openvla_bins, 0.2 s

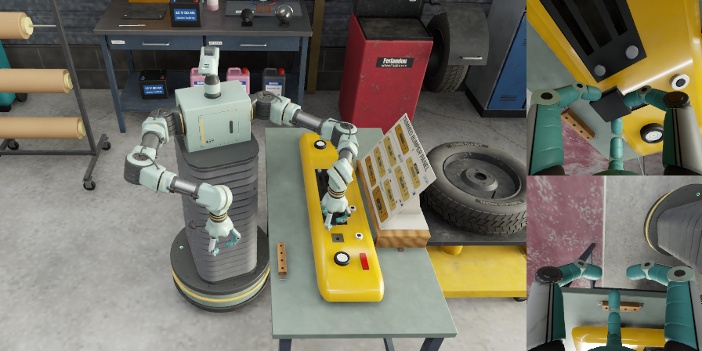R -152 251 1633, -2 76 65, 41 -59 70, 38, tips 0 -27 133, 23 14 133, -23 14 132. L 260 178 1761, -3 75 66, 100 0 4, 39, tips 0 23 130, 28 -12 134, -28 -11 133. Base. Camera 1382, 2 -76 -65

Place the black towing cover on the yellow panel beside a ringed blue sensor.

128 128 128 128 128 128 68 128 128 128 128 128 128 128 128 128 140 141 120 128 128 128 44 128 128 128 128 128 128 128 128 128 128 128 128
